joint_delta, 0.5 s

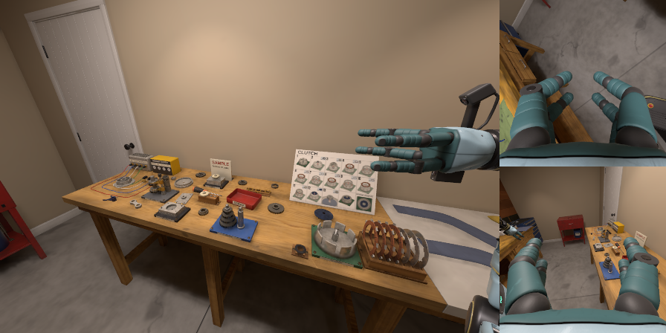R joints 17 58 58 119 -59 86 -92, 334 -338 1349, 67 74 -7, 73 -68 -9, 112, tips 19 -66 131, 19 66 131, -19 66 131, -19 -66 131. L joints 66 131 -46 128 -89 79 -78, 310 545 1145, 37 41 -83, 18 -91 -37, 29, tips 19 23 131, 19 -23 131, -19 -23 131, -19 23 131. Torso joints 694. Base. Head -20 23. Camera 138 -32 1431, 87 -32 -38, -34 -94 0

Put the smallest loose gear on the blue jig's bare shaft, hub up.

R499500498498499500498500 L497497503500498501503499t500500499i500500500m500500500r500500500 B509497478
